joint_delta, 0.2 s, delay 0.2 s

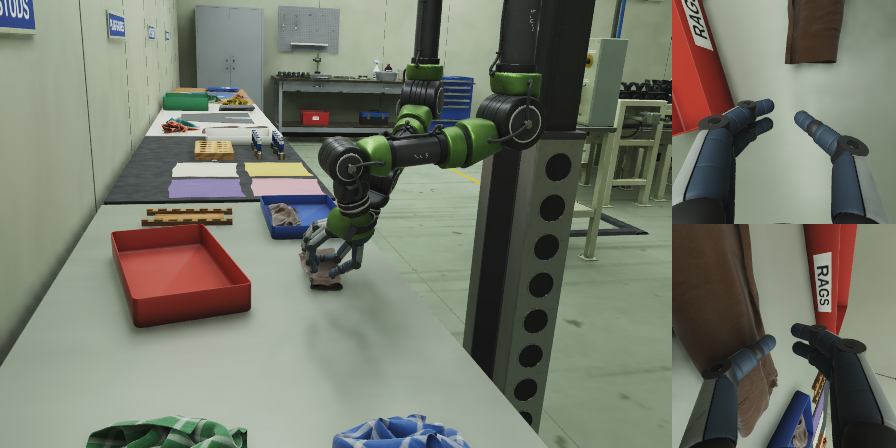R joints -54 -8 79 -17 -64 70, 401 -2 868, 83 -13 -55, 54 -9 84, 17, tips 0 -18 146, 12 16 146, -12 16 147. L joints 6 -9 93 7 -104 -25, 409 192 902, 33 -34 -88, -90 17 -41, 22, tips 0 20 146, 12 -19 146, -12 -19 146. Torso joints 830. Base. Camera 637 1257 1316, -22 -93 -29, -98 21 4

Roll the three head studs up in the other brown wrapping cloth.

R499502493499504502501t500500500i500500500m500500499 L500500500500500500499t500500500i500500500m500500500 B500500500
